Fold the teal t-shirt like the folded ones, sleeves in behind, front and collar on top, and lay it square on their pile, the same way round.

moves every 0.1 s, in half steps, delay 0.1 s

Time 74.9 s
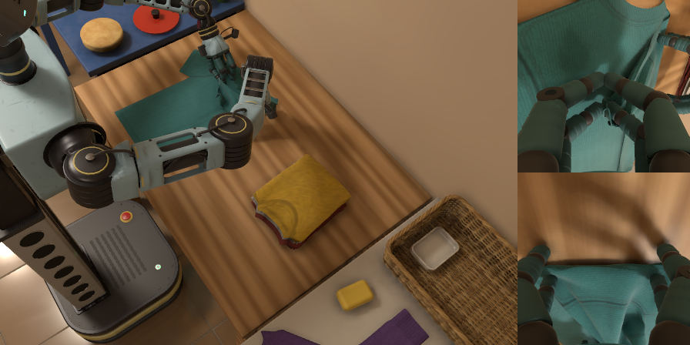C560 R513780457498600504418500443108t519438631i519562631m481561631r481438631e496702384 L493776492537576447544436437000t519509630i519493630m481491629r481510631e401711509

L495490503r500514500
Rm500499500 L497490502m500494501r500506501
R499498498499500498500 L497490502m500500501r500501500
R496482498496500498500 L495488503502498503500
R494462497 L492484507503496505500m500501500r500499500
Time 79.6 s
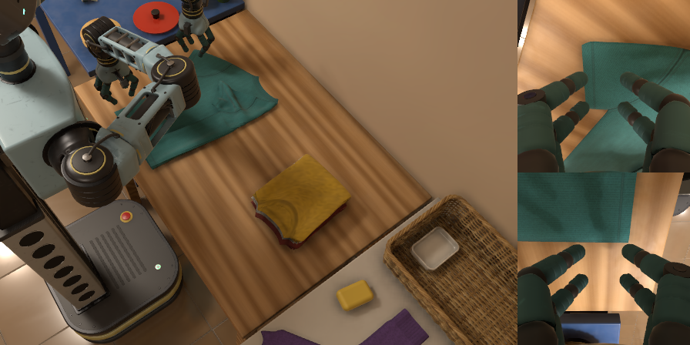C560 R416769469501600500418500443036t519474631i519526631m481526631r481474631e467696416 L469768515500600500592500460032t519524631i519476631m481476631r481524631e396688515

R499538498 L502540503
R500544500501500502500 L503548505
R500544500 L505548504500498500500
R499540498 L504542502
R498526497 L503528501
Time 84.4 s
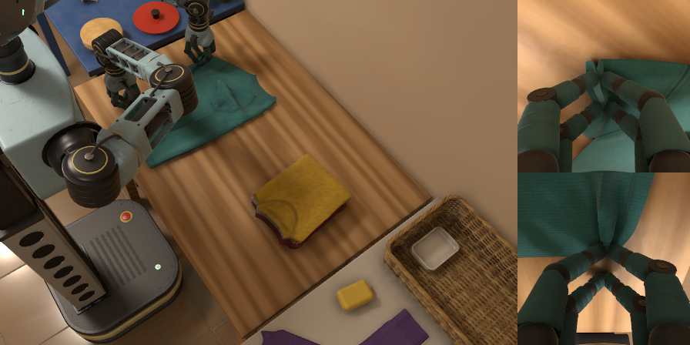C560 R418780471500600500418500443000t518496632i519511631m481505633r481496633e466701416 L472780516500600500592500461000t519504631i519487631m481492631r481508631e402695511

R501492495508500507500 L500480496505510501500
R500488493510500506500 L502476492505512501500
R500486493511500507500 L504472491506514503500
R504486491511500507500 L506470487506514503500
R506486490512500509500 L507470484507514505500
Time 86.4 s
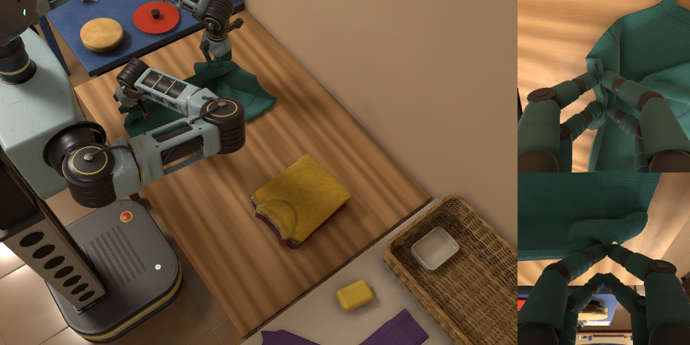C560 R425769461474589538418500443000t518496632i519511631m481505633r481496633e493699390 L486761496496597524563521425000t519504631i519487631m481492631r481508631e417685499

R515494473517500513500 L530504448509524504500
R515496473517500513500 L529508451509522504500
R513498474517500513500 L528512452511522503500
R514502476519500512500e516514440 L523516456511522503500
R510502478518500511500 L521518460511522503500
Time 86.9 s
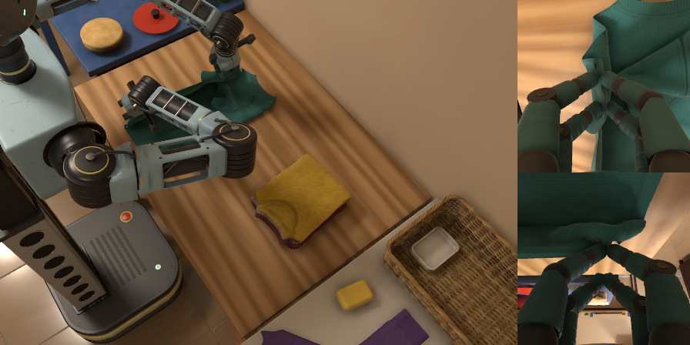C560 R428768456466581548418500443000t518496632i519511631m481505633r481496633e498703377 L492762486497595531550528418000t519504631i519487631m481492631r481508631e424686490

R510504481518500511500 L519520466509520504500
R508504482516498512500 L519522468509520504500
R507506484516498512500 L516526472508520502500
R507508484515500510500 L513526474508520502500
R506508487515500510500 L509526479508518502500
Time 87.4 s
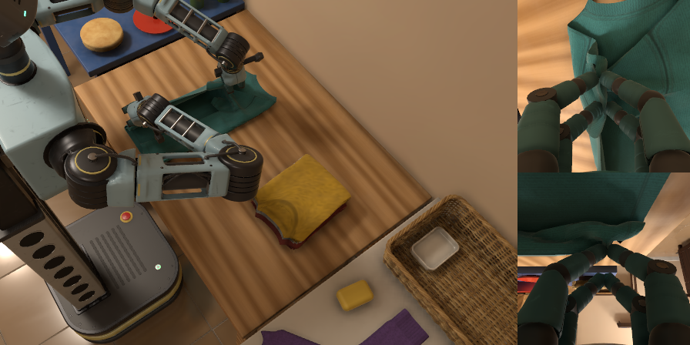C560 R431768453460571557418500443000t518496632i519511631m481505633r481496633e500706366 L497766479499593537537535414000t519504631i519487631m481492631r481508631e429690482

R506510490512500509500 L506526483508518502500
R502508492512500509500 L504526486508516502500
R501508495511500507500 L503526489505514501500
R501508495511500507500 L500524493505514501500
R500508496510500506500 L500522496505512501500
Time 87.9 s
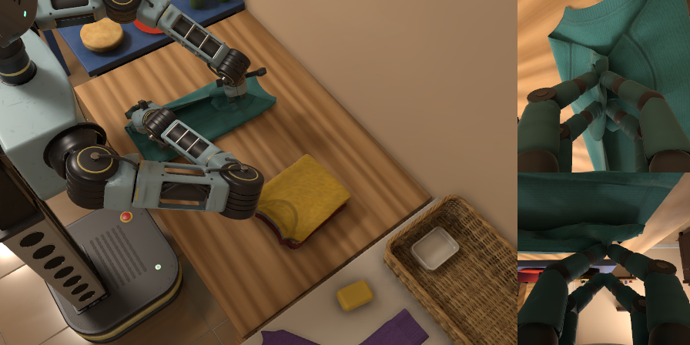C560 R432770451455563563418500443000t518496632i519511631m481505633r481496633e500710358 L499771476502591542526540412000t519504631i519487631m481492631r481508631e431693477

R500508496510500506500 L498520497505512501500
R498506497507500505500 L499516498505510501500
R499504498 L497510499
hold
L497502499
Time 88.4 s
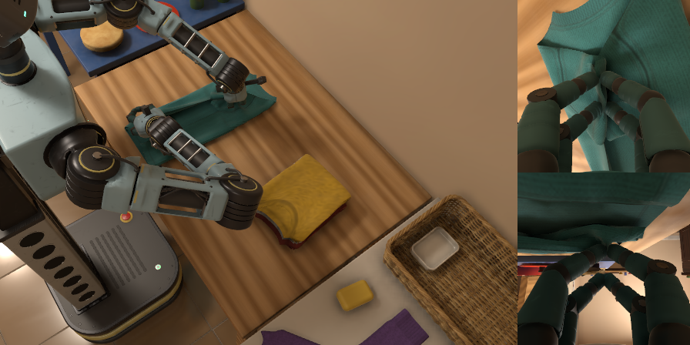C560 R432771450453557567418500443000t518496632i519511631m481505633r481496633e499713355 L499775475504589545518544412000t519504631i519487631m481492631r481508631e431696475

hold
hold
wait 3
R495500503 L495498503
hold
hold
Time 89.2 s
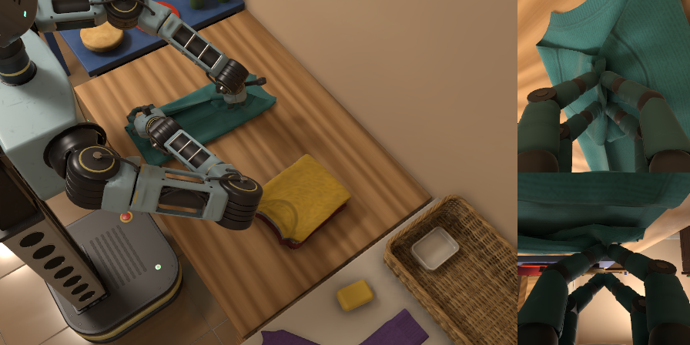C560 R432771450453557567418500443000t518496632i519511631m481505633r481496633e499713355 L499776475504589545518544412000t519504631i519487631m481492631r481508631e431696475

hold
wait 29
R500498496 L501500497
R502498492 L503500494
R505500488503500501500 L506500490498502501500
R505500485 L506500487
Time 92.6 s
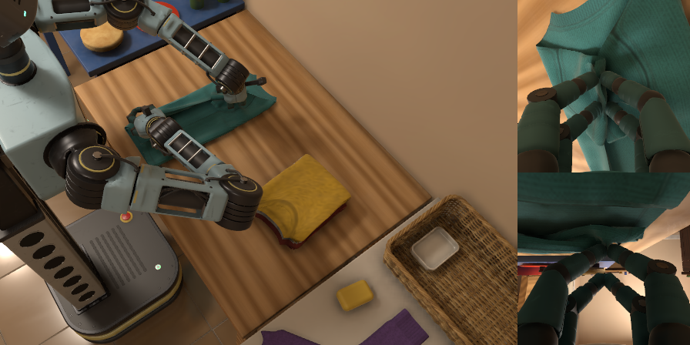C560 R432771450453557567418500443000t518496632i519511631m481505633r481496633e499713354 L500776475504589545518544412000t519504631i519487631m481492631r481508631e431696475

R506500483 L506500487498504501500
R506500483 L506500487
R506500483 L506500487500504500500
R505500485 L505500488
L502500492
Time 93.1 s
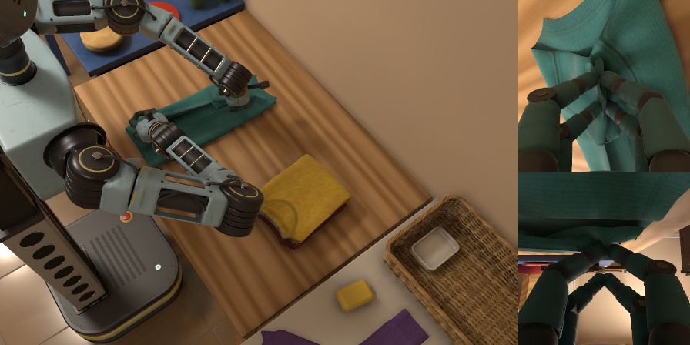C560 R434771446453556568418500443000t518496632i519511631m481505633r481496633e499712351 L501776472504589544516543411000t519504631i519487631m481492631r481508631e432697472

R500500496501500502500
hold
hold
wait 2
R497500499499500498500e502496503 L497496499497502499500
R499498498t500522485i500466477m500465473r500535473e502494503 L497496499496502500500t499479486i500534479m500532477r500467477
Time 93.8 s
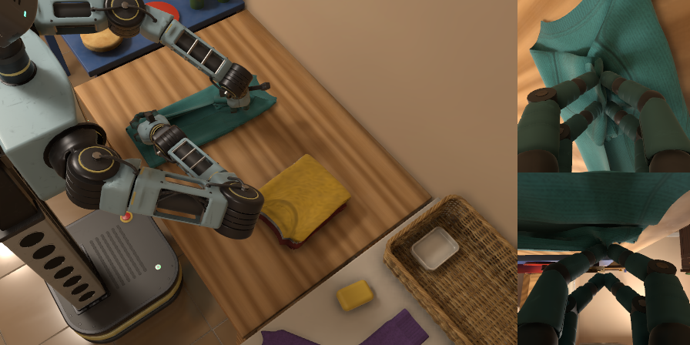C560 R435771445452555568418500443000t518496632i519511631m481505633r481496633e499711349 L502776471504589545515543411000t519504631i519487631m481492631r481508631e432698471

R498498497498500497500t500502495i500488492m500489490r500510490e504492502 L497494499492502498500t499499496i500513493m500510492r500490492
R500498496t500481499i500511499m500516498r500483498e503492501 L497494499492502498500t499519500i500491500m500486499r500514499
R499500494t500477500i500518500m500523499r500477499e503490501 L497492499491504496500t500524500i500484501m500480500r500520500
R499500494496500498500t500478501i500521502e503492501 L498492497489504497500t500523501i500480502m500477501r500523501
R499500494t500490500i500512501e503492501 L496492498488504495500t500510500i500489501m500488501r500512501
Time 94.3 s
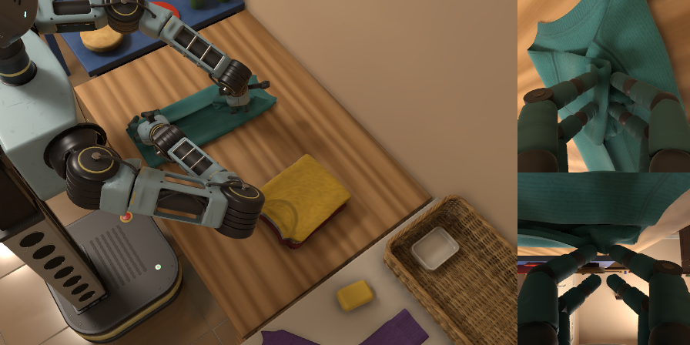C560 R435771445453557568418500443020t518481631i519517630m481515631r481484631e500710349 L502776471506591541514539409020t518519631i519482630m481483630r481517630e432697473

R499500494496500498500t500498500e502494499 L496494498488504495500t500502500m500496500r500504500
R500500496i500501500e502494499 L496494498491502496500
R501498495496502498500e503490501 L498494497491502496500t500499500
R507490489493500495500e506476499 L504494486490500494500t500499500
R514482480489500493500e511456498 L509492476485500490500
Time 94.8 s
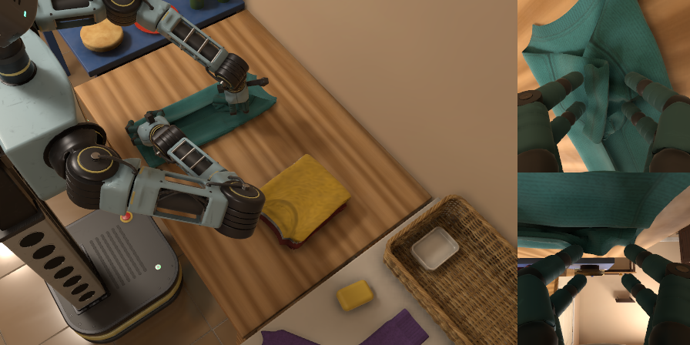C560 R436772443454559567418500443040t518472631i519528631m481528631r481472631e500709349 L502775470510594534513532406041t519529631i519472631m481471631r481529631e430695478

R521476472484500488500e512438497 L512490465480498486500
R525472467480500486500 L514484460477496483500
R527468466478500485500 L508478465476492482500
R527468466474500483500 L498472473476488482500
R527468466473500481500 L488462486477480483500
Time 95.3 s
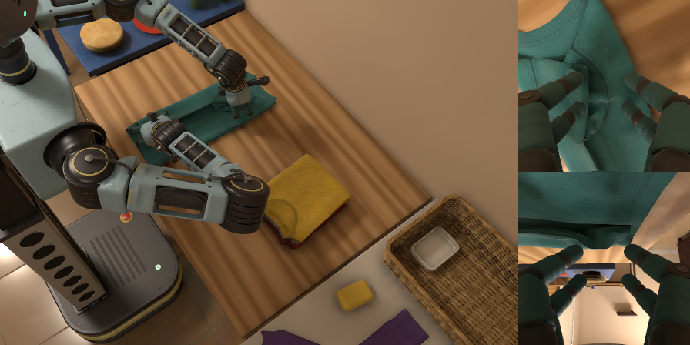C560 R440767438459568560418501443040t518472631i519528631m481528631r481472631e502698347 L505773464517596522517519403040t519528631i519472631m481471631r481528631e429694481

R525470467470500480500e501424513 L477450497478472485500
R525470467469500479500e498422517 L471438505479466487500
R523470468467498480500 L463432512480464489500
R523468468466498478500 L461432516481462490500
R521468469466500478500 L457436518482460492500
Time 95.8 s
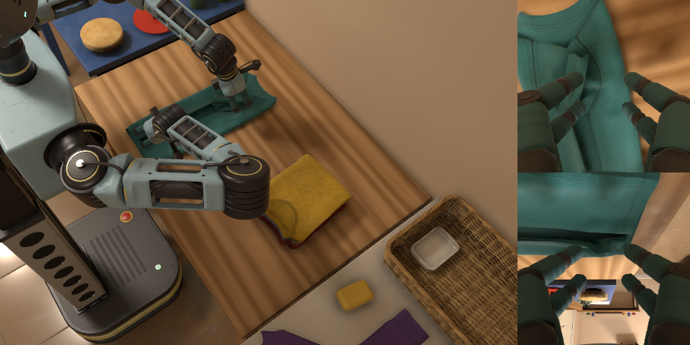C560 R447761431469584546417501444040t518472631i519528631m481528631r481472631e502684348 L501763462525596512536502407040t519528631i519472631m481471631r481528631e423687491

R521468469466500478500 L455442519484458493500
R522468471469500479500 L455446522486458496500
R520466475470500480500 L454452524487460498500
R518466476470500480500 L452456525488462500500
R518468478473500481500 L452462525490464499500
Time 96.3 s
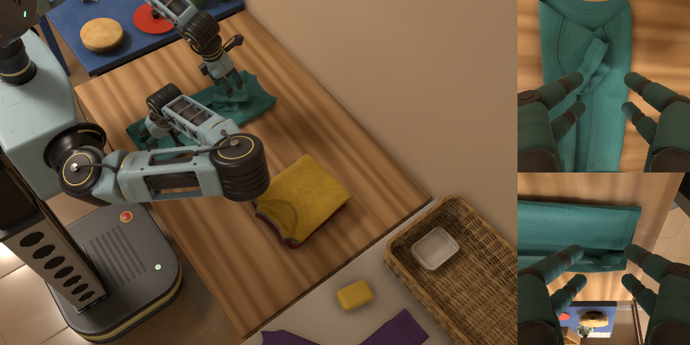C560 R452755425482595527418501443040t518472631i519528631m481528631r481472631e500673352 L493751466528596508560489421040t519528631i519472631m481471631r481528631e415681501

R517470481474500483500 L453468527492466498500
R514474485478498485500 L457474525492470498500
R511476487481500488500 L462478522493474500500
R507484492488500491500 L474486515
R504490495493500495500
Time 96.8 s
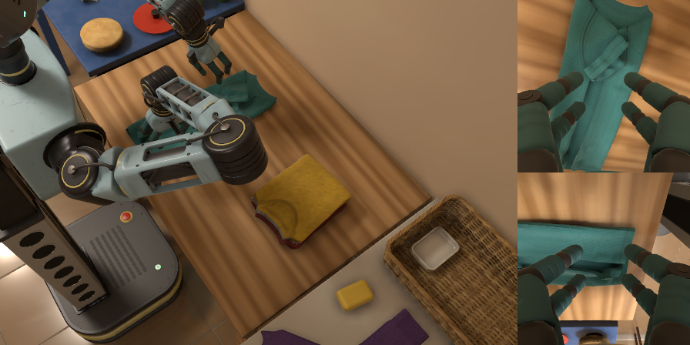C560 R456750421493599510418500443040t518472631i519528631m481528631r481472631e498666356 L484745471528596508576483437040t519528631i519472631m481471631r481528631e406677507

hold
R499500498 L497498499500498500500
hold
hold
hold
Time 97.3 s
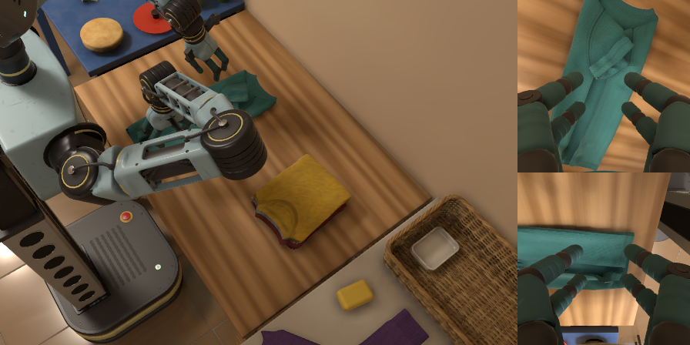C560 R456749420495600507418500443040t518472631i519528631m481528631r481472631e498665357 L483744472527596508579483441040t519528631i519472631m481471631r481528631e405677508

R496504498t500502499i500496499m500495499r500504499 L484498500497494502500t500498500i500504499m500503500r500496500
R495508499t500508498i500487497m500487497r500513497 L470500501495486503500t500492498i500513497m500512498r500487497
R492512498503500501500t500504500i500494499m500494499r500506499 L454500501490480503500t500497499i500506499m500505499r500495499
R490514499t500509499i500487497m500487497r500513497 L444502500489474504500t500501501i500498501m500499501r500502501
R489516497504500502500t500497502i500506502m500506502r500494502e502504503 L438504497487470505500t500503501
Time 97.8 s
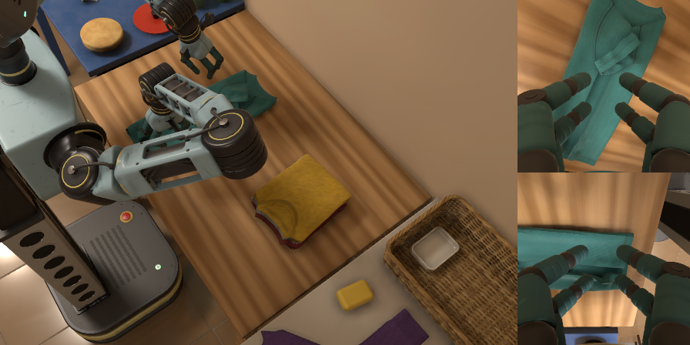C560 R456750420495600508418500443027t518477630i519520629m481520630r481480630e498665358 L478744472526596507583482447028t519523630i519479630m481478630r481521630e402677509

R489518497t500495501i500507502 L434508494485468506500r500504501
R487520498504500502500m500509502r500491502 L431512492483466507500
R487522498504500502500t500498500 L428514491483464507500i500499500m500499500
R486524499504498502500 L426516487482462508500
R486524499504498502500 L424518484482460508500
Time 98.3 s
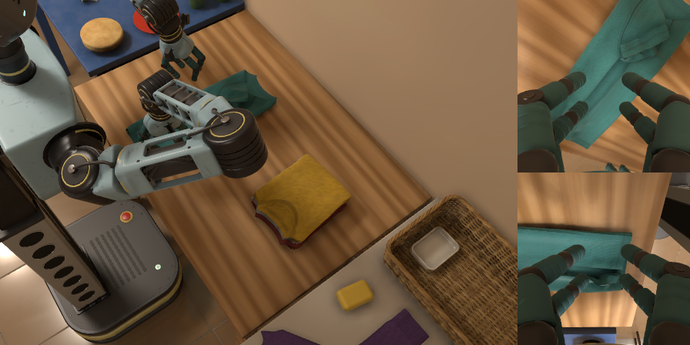C560 R454754420493599510418500443035t518474631i519525631m481525631r481475631e498667359 L465746471521598502593481470035t519526631i519474631m481474631r481526631e394678514

R484524500504500502500 L426522480481458507500
R484524500504500502500 L428524475481458507500
R482524501504500502500 L430528471479456508500
R485522502504500502500 L433528465480458509500
R483522503 L439530462483458510500
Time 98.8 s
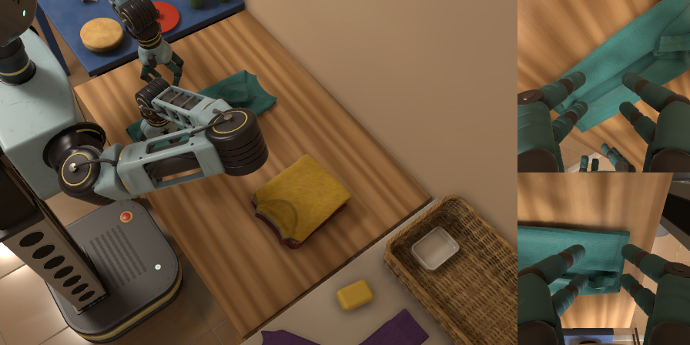C560 R451759420492599512418500443035t518474631i519526631m481526631r481474631e499669361 L451751466518598494598482501036t519526631i519474631m481474631r481526631e385681518

R484522505503500501500 L443530457484458509500
R484522505 L446532455485458511500e500514500
R484520505503500501500 L448536454488458511500
R484518505 L451538455490460510500
R485516506 L455540454492462509500
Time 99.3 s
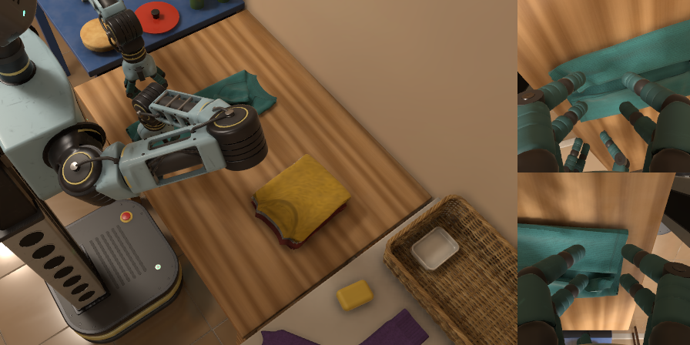C560 R448764421491599513418500443035t518474631i519526631m481526631r481474631e499672366 L439757457514598489594491531036t519526631i519474631m481474631r481526631e383684519

R485516506e498506524 L459540457492466509500
R485514506 L463538459492468509500
R487512505 L466536462493472508500
R489510504 L473532465494476506500
R492508502501500502500 L482520476496484505500
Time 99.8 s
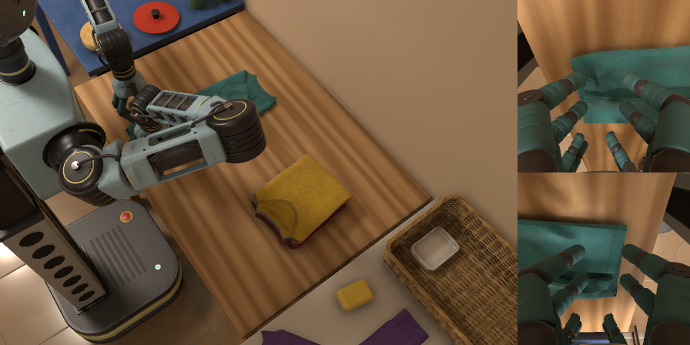C560 R445767423491599514418500443035t518474631i519526631m481526631r481474631e499674370 L432765449510599487585498553036t519526631i519474631m481474631r481526631e386690518

L489510485
hold
hold
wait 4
R499498498 L502500499
R501498497
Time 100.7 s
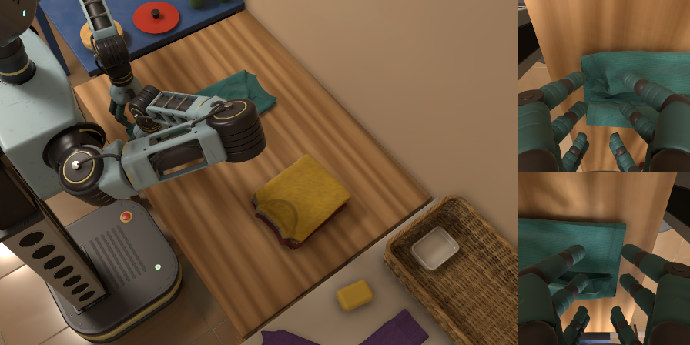C560 R444768423490598514418500443035t518474631i519526631m481526631r481474631e499675371 L430767447509598485582501557036t519526631i519474631m481474631r481526631e388692518

hold
hold
hold
hold
R498512501 L501510497
R499524503 L502524496
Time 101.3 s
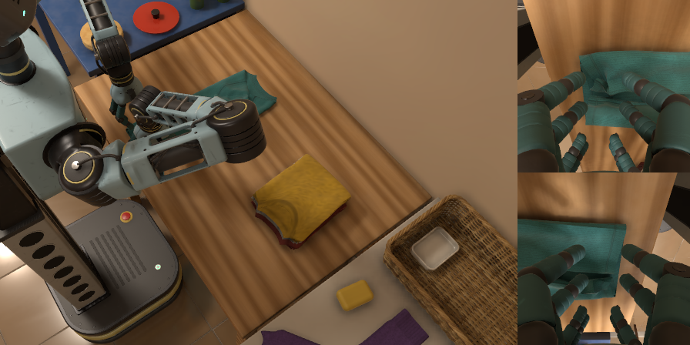C560 R445768423490598514418500443035t518474631i519526631m481526631r481474631e499675371 L431768447509598485582501557036t519526631i519474631m481474631r481526631e388692518

R500538504 L504538495502500499500
R501544506 L504544495e517522493
R501544506 L504544495e517520493
R500540504 L504540495e515516494
R499528503
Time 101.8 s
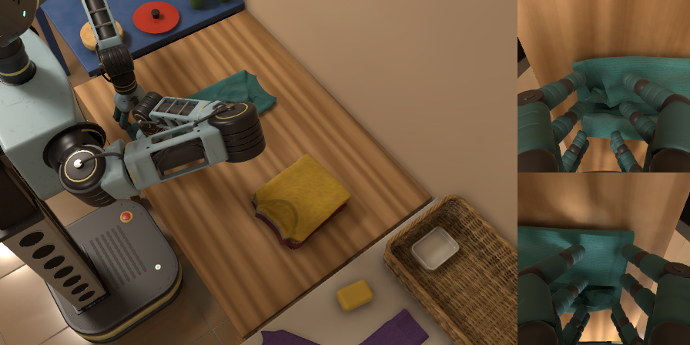C560 R445775424490598514418500443035t518474631i519526631m481526631r481474631e499680374 L432775446510599486582500557036t519526631i519474631m481474631r481526631e391695517

L501514497
hold
hold
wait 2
L499500498
R499502498i500501500 L499502498
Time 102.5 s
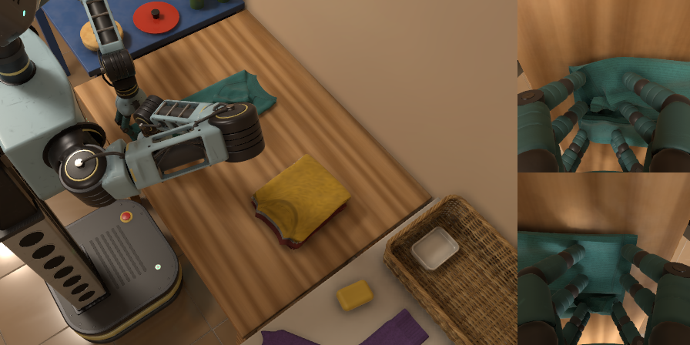C560 R445778425490598514418500443035t518474631i519526631m481526631r481474631e499682375 L432778446510599486582500557035t519526631i519474631m481474631r481526631e392697516

R497504499 L499504498
L499504498
R497504499 L499504498
R499504498
R499504498 L499502498
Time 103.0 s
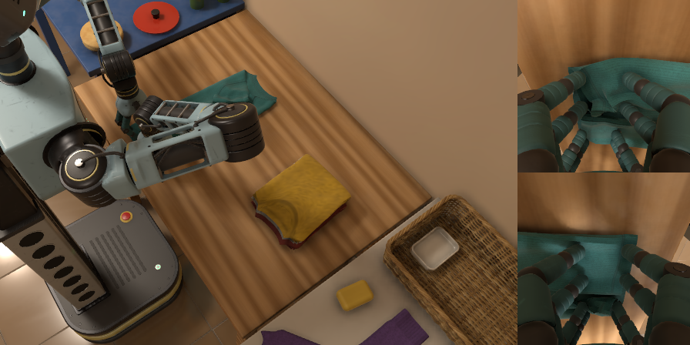C560 R445779425490598514418500443036t518474631i519526631m481526631r481474631e499683376 L432779446510599486582500557035t519526631i519474631m481474631r481526631e392697516

L499502498
hold
L499502498
hold
L499502498
Ri500502501
Lt500500501i500499500
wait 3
Rt500505500i500496501m500495500r500505500 Lt500494500i500504500m500506500r500495500
R500504500i500495500 L502502499
R504504502t500505500i500495500m500494500r500505500 L503502501t500494500i500505500r500495500
R505502504t500505500i500494500m500494500r500505500 L505504501t500494500i500505500m500506500r500495500
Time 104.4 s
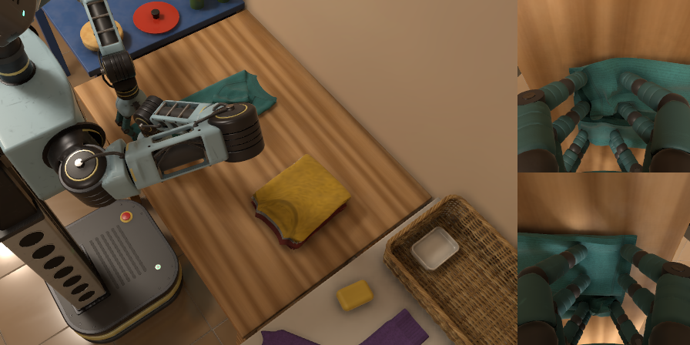C560 R445779425490599514418500443031t518477631i519524631m481523631r481477631e499683376 L432779446510599487582499557030t518522632i519476631m481478631r481523631e392698516

R506502503502500499500t500505500m500495500r500505500 L506502503t500494500m500505500r500495500
R505502504t500505500i500495500m500494500r500505500 Lt500494500i500505500m500506500r500495500
R506504503t500505500i500495500m500494500r500505500 L504504502t500494500i500505500m500506500r500495500
R505502504t500505500i500495500m500494500r500505500 L504504502t500494500i500505500m500506500r500495500
R506502503t500505500i500495500m500494500r500505500 L505502504t500494500i500505500m500506500r500495500
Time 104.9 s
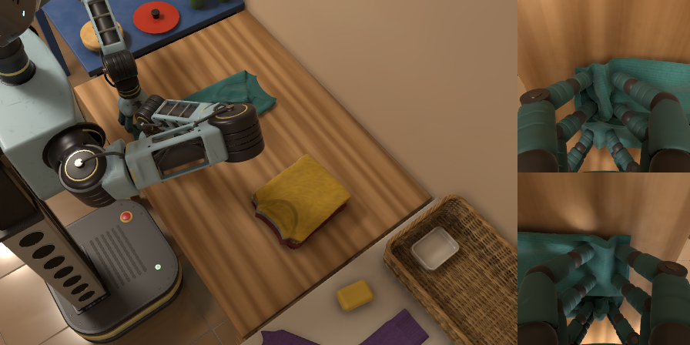C560 R446779426490599514418500443019t518484631i519518631m481515631r481484631e499682376 L433779447510599486582500557016t518515632i519482631m481485631r481516631e392697516

R506504503t500505500i500495500m500494500r500505500 L505502504t500494500i500505500m500506500r500495500
R506504503t500505500i500495500m500494500r500505500 L505504504t500494500i500505500m500506500r500495500
Rt500505500i500495500m500494500r500505500 Lt500493500i500506500m500506500r500495500
R503502501t500506500i500495500m500494500r500506500 Lt500499499i500507499m500506499r500494500
Rt500506500i500494500m500493499r500507500 L500504500i500502499m500507499r500494500
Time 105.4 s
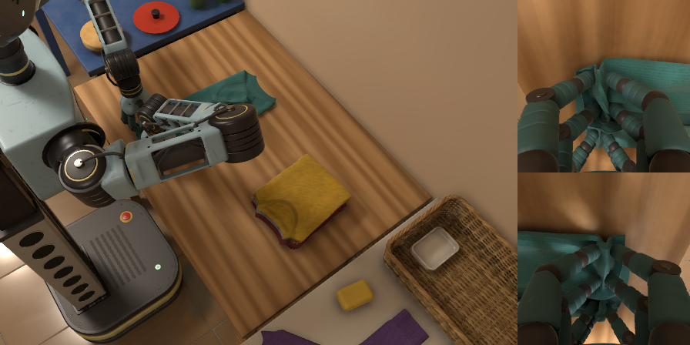C560 R447779426490598514418500443008t518490632i519514631m481508632r481490632e499682375 L434779448510599486582500557007t518508632i519485632m481492632r481510632e392697516

R500504500i500499499m500492498r500508498 Lm500508499r500492499
Rt500507497i500491497m500488495r500511495 L500502500t500493497i500510496m500510495r500490495
R499504498t500518490i500474487m500472483r500527484 Lt500483492i500526488m500526484r500475485
Rt500526483i500462475m500460470r500539471 Lt500475485i500538476m500538471r500462472
Rt500528481i500459470m500456464r500543466 L499502498t500474483i500539472m500541466r500459467
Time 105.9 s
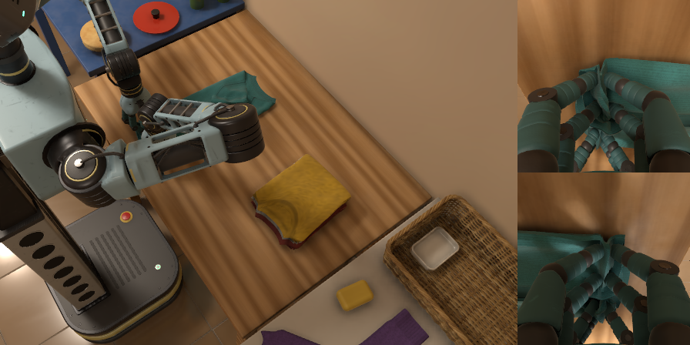C560 R447779427490598514418500443003t518494632i519513632m481507633r481491633e499682375 L435779448510599486582500557001t518506630i519488631m481493633r481509632e392697516

R499502498 Lr500459468
hold
Ri500460471
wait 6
Lm500540467
hold
hold
hold
R499494498 L500494500
R499488498 L500488500
R500480500 L500478500
R503472501 L500472500
R504468502 L504468502
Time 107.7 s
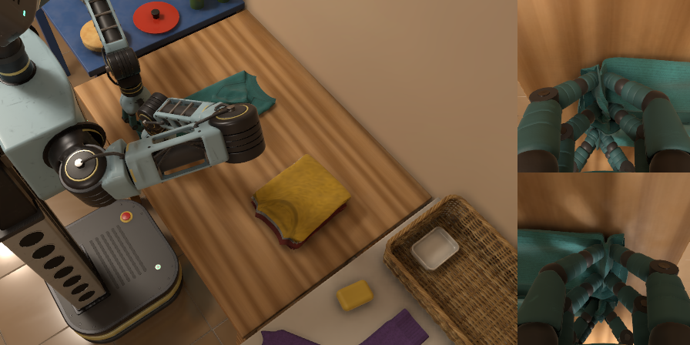C560 R447777426490598514418500443002t518494631i519512631m481507633r481491633e499681375 L435777448510599486582500557000t518506630i519489631m481494632r481509632e392697516

R506464503 L506464503
R510462506 L510462506
R514460508 L513460506
R516458512 L518456511
R521456513 L520456514
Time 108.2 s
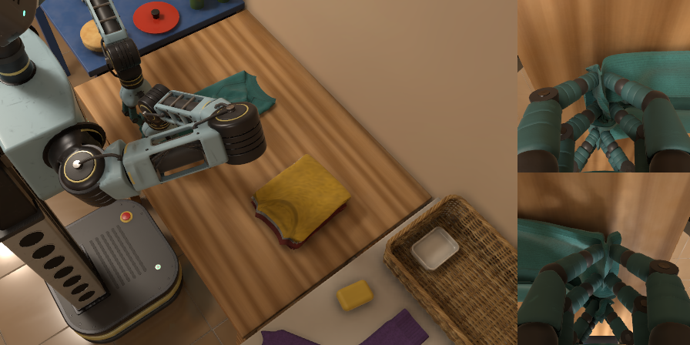C560 R449770428490598515418500443002t518494631i519512631m481507633r481491633e499677371 L436770449510599486582500557000t518506630i519489631m481494632r481509632e391693517

R526454517 L524454518
R532454519 L529454518
R536454523e495476484 L535452521
R540454525 L540452525
R548456530 L545456530e500474500
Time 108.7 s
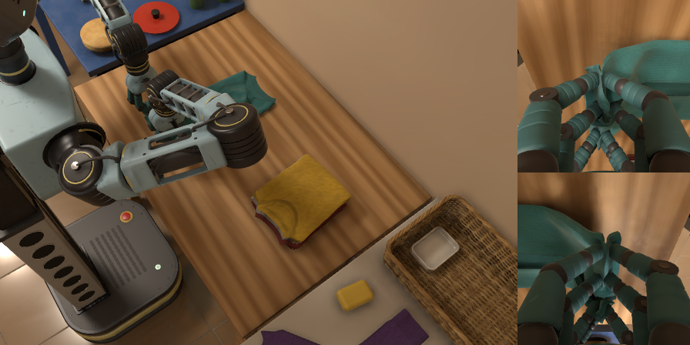C560 R455761431490598515418500443002t518494631i519512631m481507633r481491633e499673367 L442761452510599486582500557000t518506630i519489631m481494632r481509632e389688517

R551456533 L549458532
R556460537 L555460535
R561464538 L559462538
R565468541 L562466540499498498500
R569472543 L566470543
